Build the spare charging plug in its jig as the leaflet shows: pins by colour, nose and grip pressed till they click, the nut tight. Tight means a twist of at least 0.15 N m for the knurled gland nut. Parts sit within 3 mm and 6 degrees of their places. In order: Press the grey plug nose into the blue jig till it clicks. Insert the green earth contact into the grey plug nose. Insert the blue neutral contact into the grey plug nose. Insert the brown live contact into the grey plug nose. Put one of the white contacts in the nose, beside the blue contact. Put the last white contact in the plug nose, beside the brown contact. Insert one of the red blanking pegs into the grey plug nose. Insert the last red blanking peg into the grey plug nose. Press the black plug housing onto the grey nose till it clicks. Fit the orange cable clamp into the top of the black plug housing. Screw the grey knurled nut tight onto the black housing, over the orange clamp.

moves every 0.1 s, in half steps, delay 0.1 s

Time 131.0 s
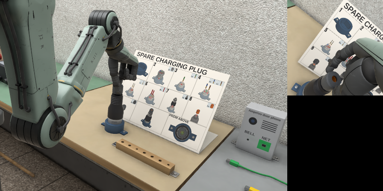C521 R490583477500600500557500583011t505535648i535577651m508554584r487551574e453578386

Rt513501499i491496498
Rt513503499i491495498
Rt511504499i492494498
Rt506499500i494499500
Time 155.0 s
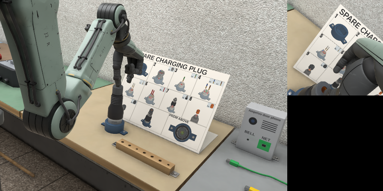C521 R494578481499600499555501584026t519525648i519588650m508552587r487548579e457577394

R501536502
R500540500m500500501
R500542500
hold
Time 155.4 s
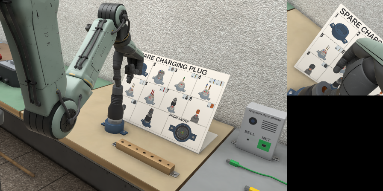C521 R494579481498600499554502584026t519525648i519588650m508552588r487548579e457576395

hold
R501536502
R501528502t501501501
R500522500
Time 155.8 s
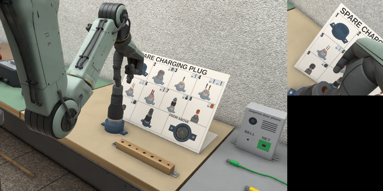C521 R494579482498600498555503584026t519524648i519588650m508552588r487548579e457576395

R500514500
R500508500
R500498500
R499482498
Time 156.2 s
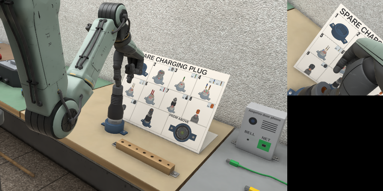C521 R494578482499600499555502584026t520525649i519588650m508552588r487548579e457577395

R498464496
R495448489r500500501
R493442481m500500501
R492452479t499499500
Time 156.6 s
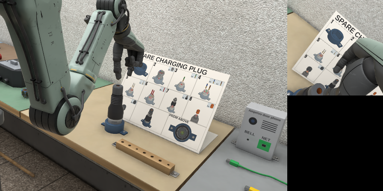C521 R493568479500600500555500584025t520526649i519588650m508552588r487548579e459575399

R491468482
R496482491m500501501
hold
hold
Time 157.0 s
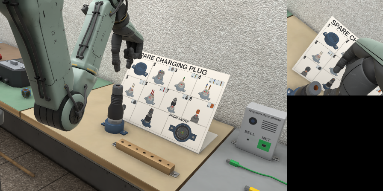C521 R492563477500600500555500584026t519525649i519588650m508552589r487548580e460575402

R500502500
hold
hold
hold
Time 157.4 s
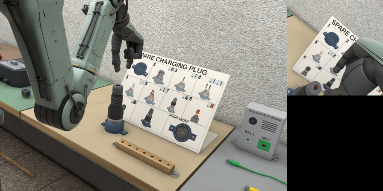C521 R492563477500600500555500584026t519525649i519588650m508552589r487548580e460575402

hold
hold
hold
hold
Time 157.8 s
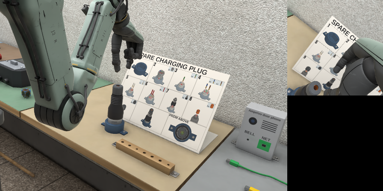C521 R492563477500600500555500584026t519525649i519588650m508552589r487548580e460575402

done
